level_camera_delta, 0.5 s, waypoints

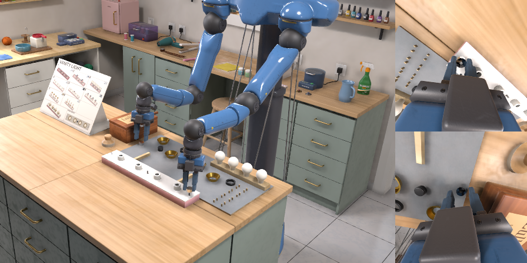R -221 954 1945, -5 98 -17, -95 0 32, 37. L 10 931 1493, -3 98 -17, -98 0 19, 23. Base. Camera 999, 2 43 90, 100 -4 0

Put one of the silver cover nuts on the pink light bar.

R500500500500500501500 L500508501500500500477 B500500500
